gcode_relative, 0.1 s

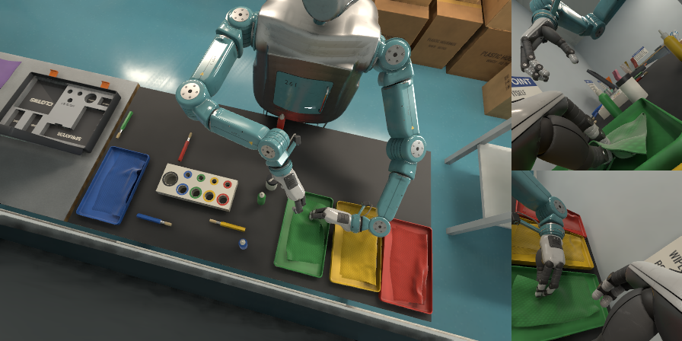R 531 41 188, 0 0 -100, 71 70 0, 65, tips 15 7 125, 21 87 125, 4 87 125. L 530 151 27, 0 -62 -79, -7 79 -61, 0, tips 14 -39 125, 21 -52 126, 4 -49 126. Base. Camera 805 -18 1003, -38 -8 -92, -24 97 2

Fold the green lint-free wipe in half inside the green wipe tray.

T1 G91 G1 X0.0 Y0.0 Z0.0 A0.0 B0.0 C0.0 S65.2
T2 G91 G1 X0.6 Y-1.4 Z-0.5
